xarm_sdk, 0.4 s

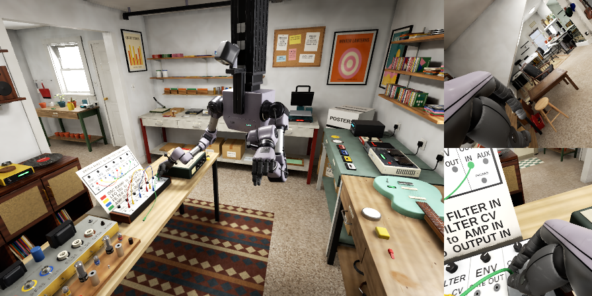R 403 -498 908, 68 7 -73, -14 -96 -22, 0, tips 14 38 125, 21 52 126, 5 44 71, -11 40 63, -27 38 57. L 566 393 1255, 43 21 -88, -84 -26 -47, 7, tips 15 -31 124, 22 -62 125, 5 -43 74, -11 -40 66, -27 -37 59. Base. Camera 1177 719 1678, -72 -58 -38, -62 79 -3
right.set_servo_cartesian([403.0, -498.3, 908.1, -163.2, -40.1, -19.4])
right.set_gripper_position(0)
right.move_thumb(14.1, 37.6, 124.7)
right.move_index(20.8, 52.1, 126.2)
right.move_middle(5.0, 43.7, 71.1)
right.move_ring(-11.4, 40.3, 63.1)
right.move_little(-27.1, 37.7, 56.7)
left.set_servo_cartesian([565.6, 392.9, 1255.5, -151.6, 3.8, -71.0])
left.set_gripper_position(61)
left.move_thumb(15.2, -30.7, 124.3)
left.move_index(21.8, -62.1, 125.4)
left.move_middle(5.0, -43.1, 73.7)
left.move_ring(-11.3, -40.2, 65.8)
left.move_little(-27.0, -37.5, 59.2)
base.move(0.0, 0.0, 0.0)

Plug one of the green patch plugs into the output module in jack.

right.set_servo_cartesian([400.5, -497.5, 895.6, -163.2, -39.9, -19.4])
right.move_thumb(16.8, 53.0, 119.1)
right.move_index(20.0, 36.0, 119.7)
right.move_middle(5.0, 43.7, 66.3)
right.move_ring(-11.4, 40.3, 58.2)
right.move_little(-27.1, 37.7, 54.7)
left.set_servo_cartesian([565.5, 393.1, 1255.5, -151.6, 3.8, -71.0])
left.move_thumb(15.2, -30.9, 124.2)
left.move_index(21.9, -62.5, 125.3)
left.move_middle(5.0, -43.7, 73.1)
left.move_ring(-11.5, -40.2, 65.9)
left.move_little(-27.4, -37.6, 59.0)
base.move(0.0, 0.1, 0.0)
